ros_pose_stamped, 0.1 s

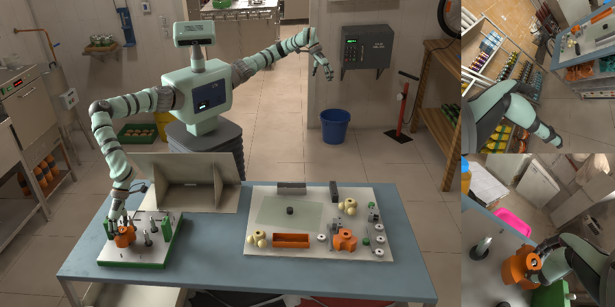R 433 -646 100, 0 1 -100, 49 -87 -1, 29, tips 12 19 104, 19 61 105, 5 60 105. L 360 470 330, 0 0 -100, -100 0 0, 81, tips 13 10 103, 18 -89 104, 3 -89 105. Base. Camera 1509 -868 1003, -71 47 -53, 60 80 -9
right_pose: {position: {x: 0.4328, y: -0.6462, z: 0.0999}, orientation: {x: -0.967, y: -0.256, z: -0.004, w: 0.005}}
right_gripper: {position: 0.0286}
right_thumb: {thumb_x: 0.0119, thumb_y: 0.0189, thumb_z: 0.1044}
right_index: {index_x: 0.0193, index_y: 0.0605, index_z: 0.1051}
right_middle: {middle_x: 0.0049, middle_y: 0.0596, middle_z: 0.1052}
left_pose: {position: {x: 0.3601, y: 0.4704, z: 0.3299}, orientation: {x: -0.707, y: 0.707, z: -0.002, w: 0.001}}
left_gripper: {position: 0.0806}
left_thumb: {thumb_x: 0.0127, thumb_y: 0.0103, thumb_z: 0.1033}
left_index: {index_x: 0.0178, index_y: -0.0890, index_z: 0.1043}
left_middle: {middle_x: 0.0034, middle_y: -0.0895, middle_z: 0.1053}
base: {forward: 0.0000, left: 0.0000, turn_left: 0.000}

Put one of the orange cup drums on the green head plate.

right_pose: {position: {x: 0.4329, y: -0.6460, z: 0.0943}, orientation: {x: -0.964, y: -0.264, z: -0.003, w: 0.005}}
right_gripper: {position: 0.0140}
right_thumb: {thumb_x: 0.0139, thumb_y: 0.0419, thumb_z: 0.0973}
right_index: {index_x: 0.0177, index_y: 0.0474, index_z: 0.1013}
right_middle: {middle_x: 0.0047, middle_y: 0.0494, middle_z: 0.1015}
left_pose: {position: {x: 0.3599, y: 0.4707, z: 0.3296}, orientation: {x: -0.707, y: 0.707, z: -0.002, w: 0.001}}
left_thumb: {thumb_x: 0.0127, thumb_y: 0.0102, thumb_z: 0.1033}
base: {forward: 0.0001, left: 0.0001, turn_left: 0.000}
